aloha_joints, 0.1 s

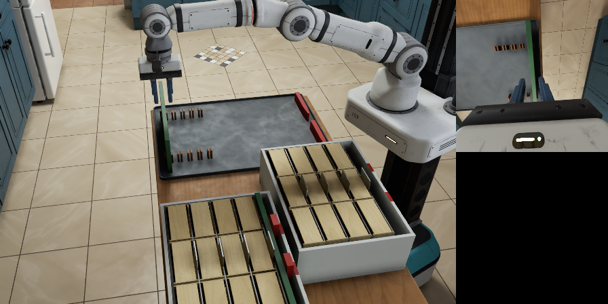R joints 17 62 29 0 89 -85, 769 -216 179, 0 0 -100, 93 -37 0, 28. Torso joints 504. Base. Camera 1212 848 876, -41 -67 -62, -85 53 0
[0.296, 1.079, 0.504, 0.002, 1.559, -1.484, 0.25, 0.504, 0.000, 0.000, 0.000]

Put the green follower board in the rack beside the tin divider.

[0.298, 1.091, 0.480, 0.001, 1.567, -1.485, 0.25, 0.504, 0.000, 0.000, 0.000]
